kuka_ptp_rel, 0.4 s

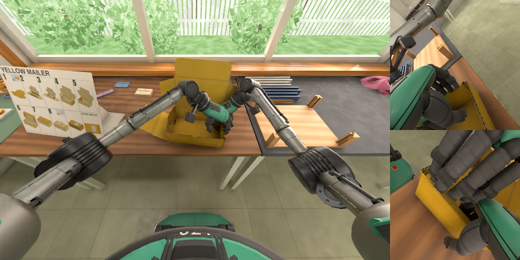R joints 49 20 -31 69 64 -93 -75, 535 -139 807, 1 -13 -99, -14 98 -13, 33, tips 15 23 125, 21 71 125, 4 71 125, -13 71 122, -27 73 110. L joints 58 15 -59 85 78 -71 -43, 456 -96 875, 1 -8 -100, 11 99 -8, 42, tips 15 -19 124, 21 -76 126, 4 -76 126, -13 -76 122, -28 -78 109. Torso joints 255. Base. Head 0 45. Camera 126 0 1301, 62 -1 -79, -1 -100 0

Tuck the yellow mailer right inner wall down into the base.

R: PTP_REL {A1 -0.38, A2 0.23, A3 0.05, A4 0.99, A5 -0.03, A6 -0.10, A7 0.47}
R: GRIP(33.0)
L: PTP_REL {A1 0.65, A2 1.39, A3 1.95, A4 3.74, A5 1.20, A6 -1.20, A7 2.01}
L: GRIP(43.9)
L: SET_middle({middle_x 0.9, middle_y 2.3, middle_z -1.1})
